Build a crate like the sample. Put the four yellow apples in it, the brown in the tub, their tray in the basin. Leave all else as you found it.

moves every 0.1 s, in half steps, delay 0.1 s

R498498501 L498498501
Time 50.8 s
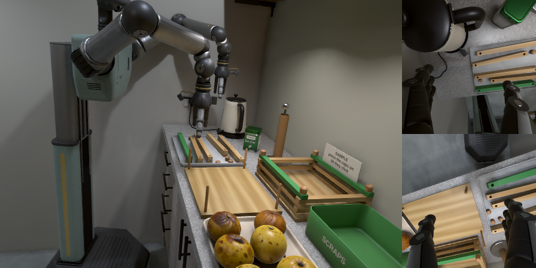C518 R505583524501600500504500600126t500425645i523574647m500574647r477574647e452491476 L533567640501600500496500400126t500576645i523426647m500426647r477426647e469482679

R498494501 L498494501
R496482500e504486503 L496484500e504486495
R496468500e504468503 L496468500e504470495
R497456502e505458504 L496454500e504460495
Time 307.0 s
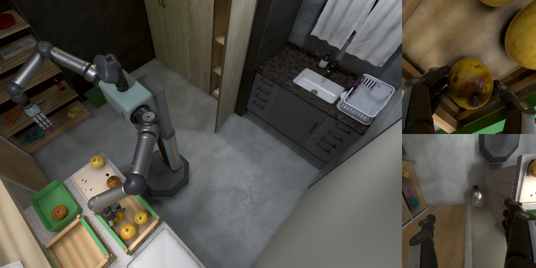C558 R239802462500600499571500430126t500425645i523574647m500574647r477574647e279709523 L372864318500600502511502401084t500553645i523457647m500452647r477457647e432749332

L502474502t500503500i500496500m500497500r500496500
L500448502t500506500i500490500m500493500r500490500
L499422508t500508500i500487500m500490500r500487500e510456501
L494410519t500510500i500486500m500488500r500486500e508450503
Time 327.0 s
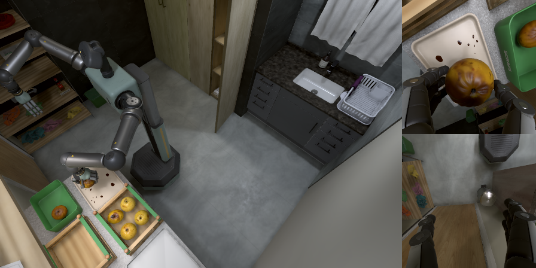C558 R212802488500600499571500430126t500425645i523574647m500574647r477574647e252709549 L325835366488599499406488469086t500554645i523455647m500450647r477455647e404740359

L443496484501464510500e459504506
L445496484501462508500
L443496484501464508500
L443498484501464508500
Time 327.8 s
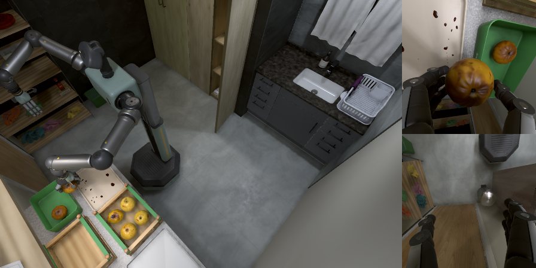C558 R212802488500600499571500430126t500425645i523574647m500574647r477574647e252709549 L299835358478597492439480424086t500554645i523455647m500450647r477455647e386744362

L445498484501462508500
L443496484501462510500
L445496484501464510500
L445496484501464508500
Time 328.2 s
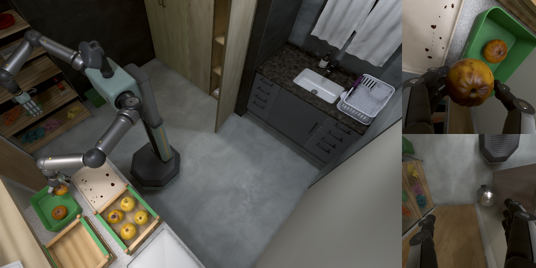C558 R212802488500600499571500430126t500425645i523574647m500574647r477574647e252709549 L286835354475596486464478409086t500554645i523455647m500450647r477455647e376747366

L443496484501464508500
L443502486501464508500
L447512486501464508500
L453524487501464510500
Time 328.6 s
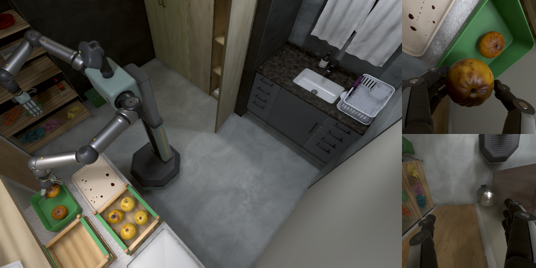C558 R212802488500600499571500430126t500425645i523574647m500574647r477574647e252709549 L273835350474595481491478403086t500554645i523455647m500450647r477455647e363750372

L463542490501466508500
L479570494501478506500
L490594497
L500598498
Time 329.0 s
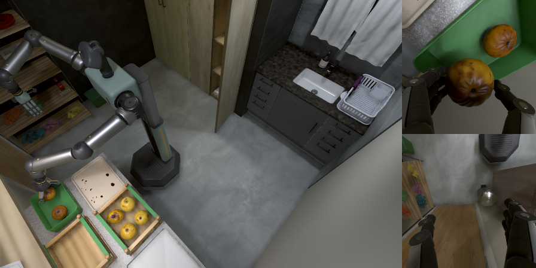C558 R212802488500600499571500430126t500425645i523574647m500574647r477574647e252709549 L264846348474594476515479403086t500554645i523455647m500450647r477455647e353758382

L502586500
L504560502
R504498502 L506532503
L506510503
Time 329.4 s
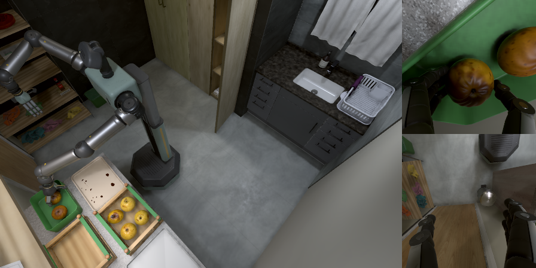C558 R212802488500600499571500430126t500425645i523574647m500574647r477574647e252709549 L263865347474594476516479403086t500554645i523455647m500450647r477455647e347770390

hold
hold
hold
L508502503t500493500i500503500m500503500r500503500
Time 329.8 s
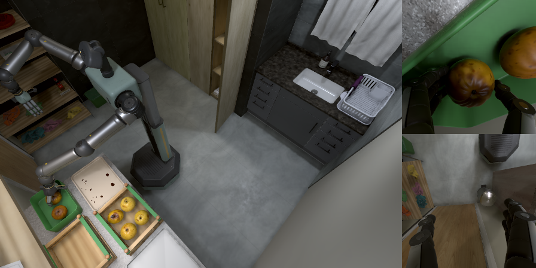C558 R212802489500600499571500430126t500425645i523574647m500574647r477574647e252709549 L262865347473593475516479404086t500554645i523456646m500450646r477455647e346771392

L508498503t500501500i500500501m500500501r500501500
Li500499500m500499500r500499500
Li500499500m500499500r500499500
Lt500501500i500499500m500499500r500499500
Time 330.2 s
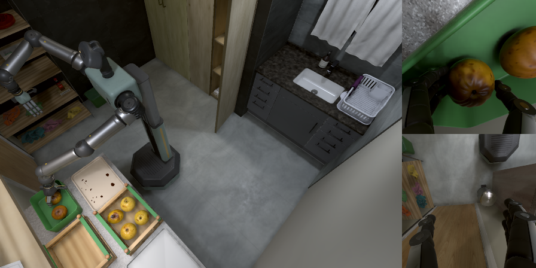C558 R212803488500600499571500430126t500425645i523574647m500574647r477574647e252709549 L262865347474593476515479403089t500556645i523455647m500449647r477455647e346771391

L508494503i500498500m500499500r500498500
L508476503t500504500i500495500m500495500r500494500
L508454501t500504500i500491500m500495500r500489500
L506430501t500502500r500492500
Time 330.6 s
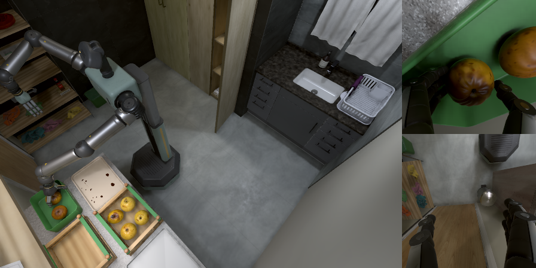C558 R212803488500600499571500430126t500425645i523574647m500574647r477574647e252709549 L263864347474593476515479403092t500557645i523453647m500448647r477452647e348769390

L506418501t500499500i500495500m500499500r500496500
L506420501t500497500m500501500e502450484
L506440503
L504464502
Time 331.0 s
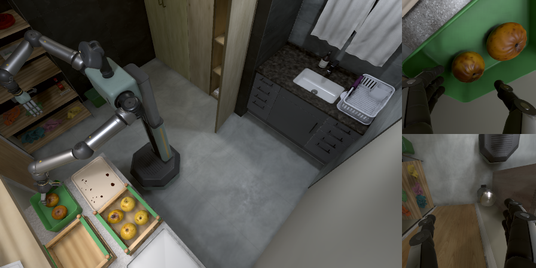C558 R212802488500600499571500430126t500425645i523574647m500574647r477574647e252709549 L263850347473593475516479403097t500559645i523446647m500444647r477445647e351760383

hold
hold
hold
hold
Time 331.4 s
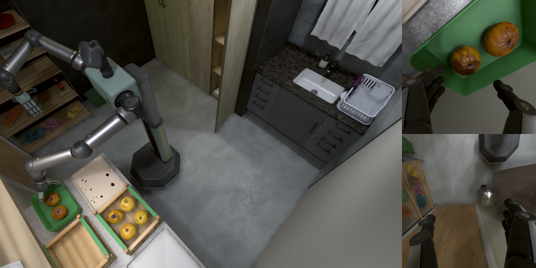C558 R212803488500600499571500430126t500425645i523574647m500574647r477574647e252709549 L263844347474593476515479403094t500557645i523445647m500445647r477445647e352757382

hold
hold
L508498501
hold
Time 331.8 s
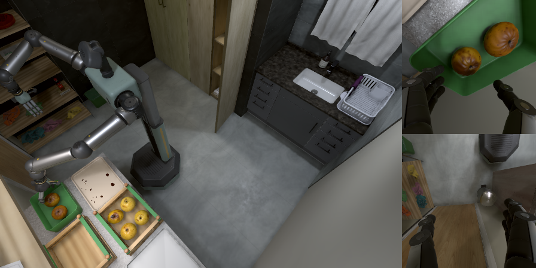C558 R212802488500600499571500430126t500425645i523574647m500574647r477574647e252709549 L263844347474593476515479403094t500557645i523445647m500445647r477445647e352757382

hold
L504496502
hold
L513490507500504498500t500496501i500503500m500503500r500503500
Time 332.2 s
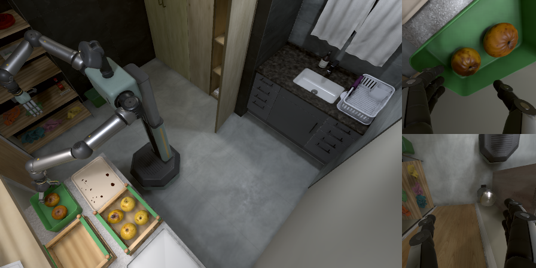C558 R212802488500600499571500430126t500425645i523574647m500574647r477574647e252709549 L263844347474593476516479403094t500557645i523445647m500445647r477445647e352757382

L530478517498510496500t500493501i500506500m500507500r500506500
L555476530499516494500t500490500i500510500m500510500r500510500
L582484545501522492500t500490500i500511500m500512500r500511500
L595494555501526490500i500511500m500512500r500512500
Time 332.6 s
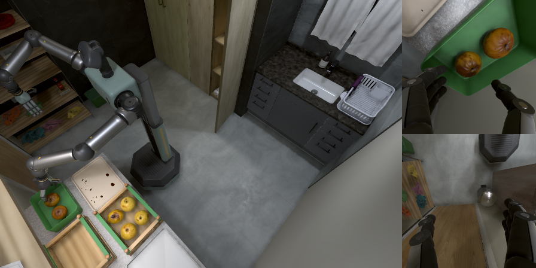C558 R212803488500600499571500430126t500425645i523574647m500574647r477574647e252709549 L269841351475594477508478403084t500552645i523450647m500450647r477450647e359754376

L598498559501528490500t500494500i500511500m500512500r500512500
L596500559501528490500t500495500i500512500m500512500r500512500
L596502559501528488500t500494500i500512500m500512500r500512500
L594502559501526488500t500492500i500512500m500511500r500512500e551488479
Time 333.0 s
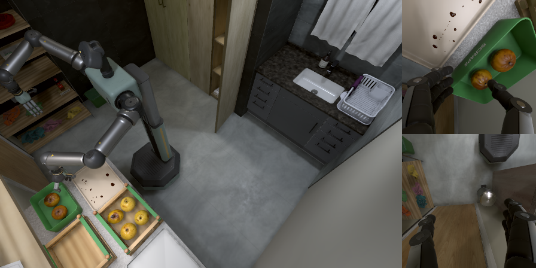C558 R212802488500600499571500430126t500425645i523574647m500574647r477574647e252709549 L289840363477596482487478403063t500544645i523463647m500464647r477463647e376752366

L596502561501526488500t500490500i500505500m500505500r500505500
L596500559501526488500t500489500i500505500m500504500r500505500
Re497500492 L596500557501528488500t500488500m500502500e541476488
L598506559503528488500t500498499i500504499m500504499r500504499e537476490
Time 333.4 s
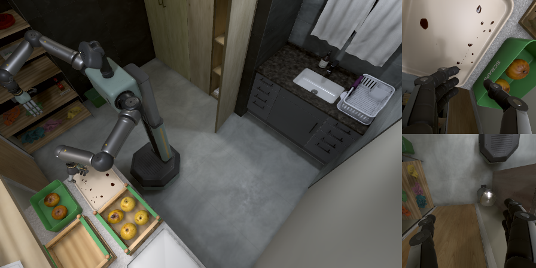C558 R212802488500600499571500430126t500425645i523574647m500574647r477574647e252709549 L309841376482597486466480408045t500536645i523473647m500473647r477473647e388750361

L594512557503526490500t500499500i500501500m500501500r500501500e535490492
L589528554501526490500t500498500
L581546549501528488500t500497500i500501500r500501500
L573562546501526488500t500493498i500503499m500502499r500503499
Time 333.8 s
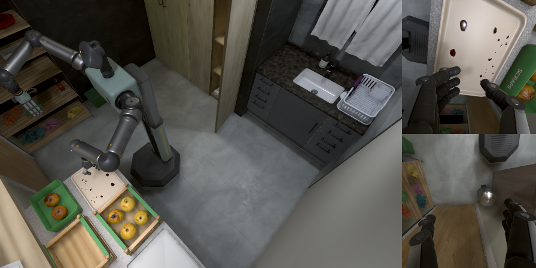C558 R212802488500600499571500430126t500425645i523574647m500574647r477574647e252709549 L329844389487599489447484417039t500531645i523475647m500475646r477475647e396748359

L564566539501522492500t500498500i500500499m500501500r500499500
L553562532501518494500t500498500i500501500m500501500r500501500
L542558525500512496500i500498501m500499501r500498501
L528546517500506498500r500499500
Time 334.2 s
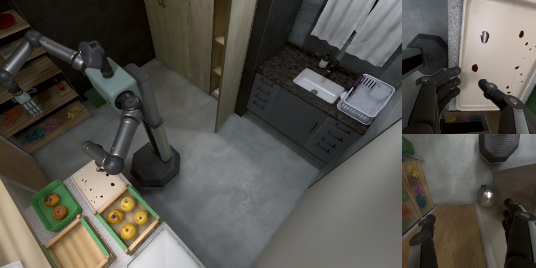C558 R212802488500600499571500430126t500425645i523574647m500574647r477574647e252709549 L343858397492599492432489427034t500527644i523476646m500476646r477476646e399756359

L519530512500502498500i500499500
L510514505
hold
hold
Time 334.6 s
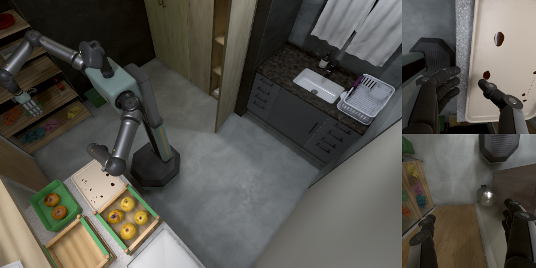C558 R212802488500600499571500430126t500425645i523574647m500574647r477574647e252709549 L347866400494599492430490430035t500527645i523475647m500475647r477475646e399761360

hold
hold
hold
L500500500
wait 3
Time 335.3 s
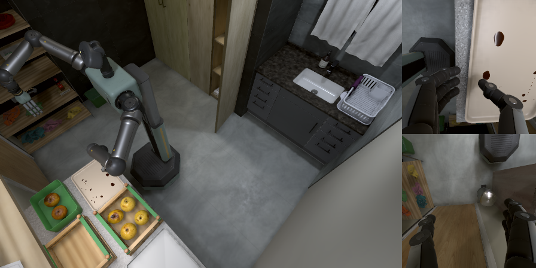C558 R212802488500600499571500430126t500425645i523574647m500574647r477574647e252709549 L347866400494599492430490429035t500527645i523475646m500475647r477475646e399762360

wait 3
R504498496496506496500 L498512498500502502500t500497500i500503500m500504499r500503500
R507500493491514491500 L494526495t500495500i500505500m500506499r500505500
R509502489487522489500 L498530498m500506500
R509502487485526486500 L500526500t500496500i500505500m500505500r500505500
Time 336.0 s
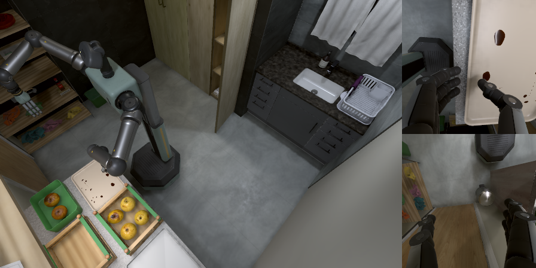C558 R212802487503600496568495426126t500425645i523574647m500574647r477574647e252710549 L346869399493599492429489430030t500525645i523477646m500477646r477477646e399763360

R512504485484528484500 L502520500t500496500i500505500m500504500r500505500
R512504485482528484500 L502512500t500496500m500505500
R512502485482528484500 L502506500t500496500i500505500m500505500r500505500
R512502485484528484500 Lt500496500i500505500m500505500r500505500
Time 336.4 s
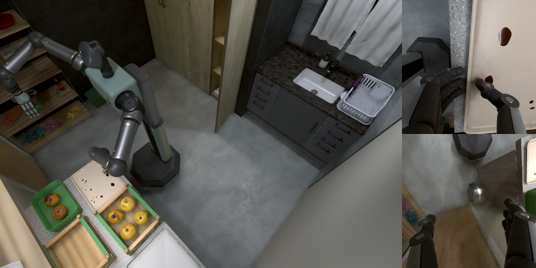C558 R214804484511598484552481417126t500425645i523574647m500574647r477574647e251716555 L346873399493599492429489430022t500521645i523482646m500482646r477482646e399766361

R514502483484528482500 Lt500496500i500505500m500505500
R514504483482528484500 L502500500t500496500i500505500m500505500r500505500
R512502483482528484500 Lt500496500i500505500m500505500r500505500
R511502487484528484500 Lt500496500i500505500m500505500r500505500
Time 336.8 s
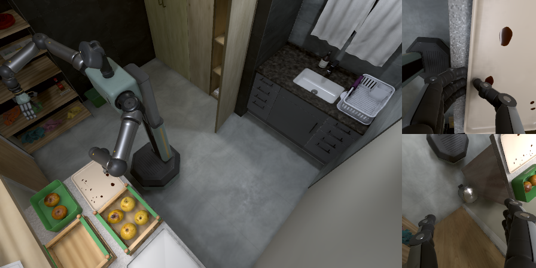C558 R216804480518593469530465411126t500425645i523574647m500574647r477574647e251723562 L346874399493599492429489430012t500517645i523487646m500488647r477487646e399767361

R514502485484528484500 Lt500496500i500505500m500505500r500505500
R514504483482528484500 Lt500496500i500503500m500501500r500505500
R514504483482528484500 Lt500496499i500503499m500503499r500502499
R512504485484526484500 Lt500486493i500507496m500508496r500506496
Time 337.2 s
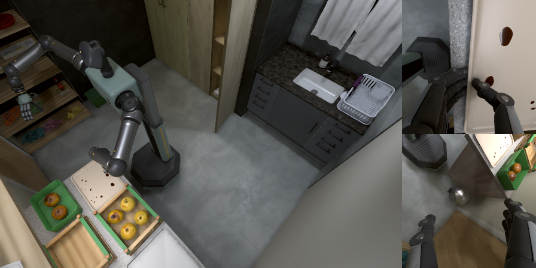C558 R218805476521584451503449414126t500425645i523574647m500574647r477574647e252732569 L346874399493599492429489430005t500514645i523491647m500491647r477491647e399767361

R509502491489516491500 Lt500478488i500512494m500513494r500511494
R506498497496506498500 Lt500476486i500513493m500514493r500513494
Lt500478488i500514494m500514493r500513494
hold
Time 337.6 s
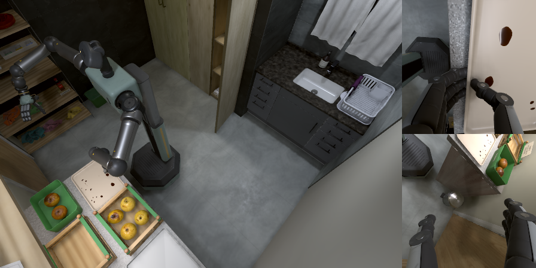C558 R219806474521579442488443419126t500425645i523574647m500574647r477574647e254737574 L346874399492599492429489430000t500510643i523492646m500492647r477492646e399767361

Lt500480490i500514494r500513494
Lt500481490m500514493
R504500498496506496500 L502492502
R509502491489518489500 L502480502
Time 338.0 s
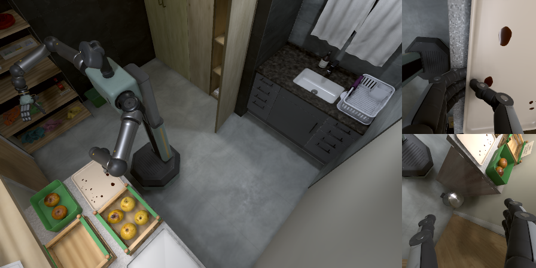C558 R220806473520578441487443419126t500425645i523574647m500574647r477574647e254737574 L346874399492599491429488430000t500510642i523493646m500493646r477492646e399767361

R514502485483526486500 L500462504500500502500
R516502486484528484500 L497444508495500506500
R516504486484528484500 L495428508491500509500
R514504485482528484500 L495422508487500513500
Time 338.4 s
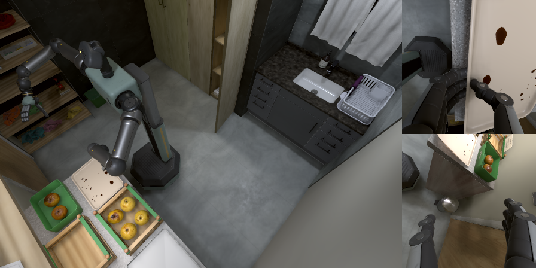C558 R221807470517569430466437430126t500425645i523574647m500574647r477574647e257744580 L345864400489599489430485431000t500510643i523494646m500494645r477494645e399763360

R514504483482528484500 L494422503484500514500e478450496
R514504483484528484500 L488424497486500515500t500480489i500511494m500511495r500510495e470426501
R514504483484528484500 L483426488486498515500e467414504
R514504483482528484500 L482428482484498514500e475422507
